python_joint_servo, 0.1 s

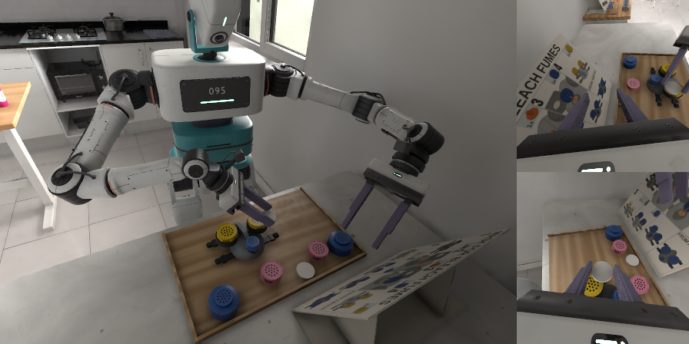R joints 58 31 -72 118 -118 56 5, 408 81 115, 19 70 -69, 97 -26 1, 51. L joints 75 53 -64 77 -69 69 -48, 606 225 209, 30 -66 -69, -91 -42 0, 66. Torso joints 292. Base. Camera 898 -150 673, -74 29 -60, 33 94 5
right.servo_j([1.020, 0.548, -1.257, 2.056, -2.057, 0.976, 0.090])
right.gripper.move(0.051)
left.servo_j([1.310, 0.929, -1.113, 1.341, -1.204, 1.201, -0.834])
left.gripper.move(0.066)
torso.move(0.292)
base.move(0.000, 0.000, 0.000)

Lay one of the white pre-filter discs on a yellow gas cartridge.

right.servo_j([1.035, 0.716, -1.216, 2.170, -1.978, 0.972, 0.094])
right.gripper.move(0.049)
left.servo_j([1.312, 0.929, -1.114, 1.342, -1.205, 1.202, -0.831])
torso.move(0.291)
